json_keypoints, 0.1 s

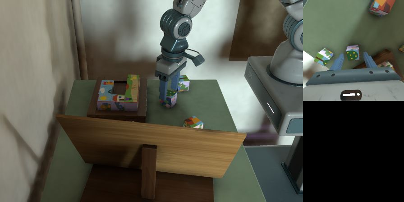R 486 66 51, 3 -2 -100, 60 80 0, 62. Camera 614 898 612, -7 -81 -58, -100 7 3
{"arm": {"points": [482.4, 68.1, 170.6, 461.4, 33.0, 50.6, 510.3, 98.6, 50.8]}}

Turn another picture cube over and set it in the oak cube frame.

{"arm": {"points": [484.2, 65.3, 159.0, 462.2, 31.5, 38.8, 508.8, 98.7, 39.2]}}
